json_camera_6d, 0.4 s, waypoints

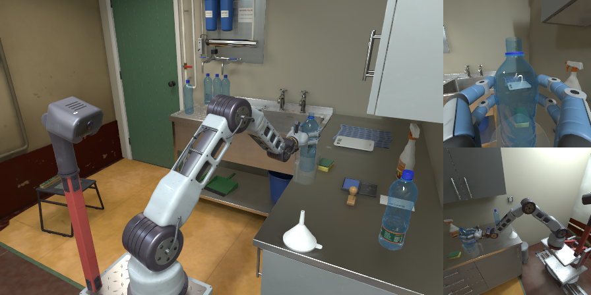R 400 -75 1391, 67 -36 65, 74 26 -63, 68, tips 18 -44 147, 18 40 146, -18 40 146, -18 -42 147. Base. Camera 1638, -1 -92 -39
{"arm": {"position": [0.400, -0.075, 1.391], "rotation": [-0.060, -0.898, -0.436, 0.736, 0.255, -0.627], "gripper": 0.068, "thumb": [0.018, -0.044, 0.147], "index": [0.018, 0.040, 0.146], "middle": [-0.018, 0.040, 0.146], "ring": [-0.018, -0.042, 0.147]}, "base": [0.000, 0.000, 0.000]}

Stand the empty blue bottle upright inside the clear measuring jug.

{"arm": {"position": [0.400, -0.035, 1.408], "rotation": [-0.060, -0.898, -0.437, 0.736, 0.256, -0.627], "gripper": 0.054, "thumb": [0.018, -0.036, 0.146], "index": [0.018, 0.027, 0.145], "middle": [-0.018, 0.026, 0.145], "ring": [-0.018, -0.027, 0.145]}, "base": [0.000, 0.000, 0.000]}
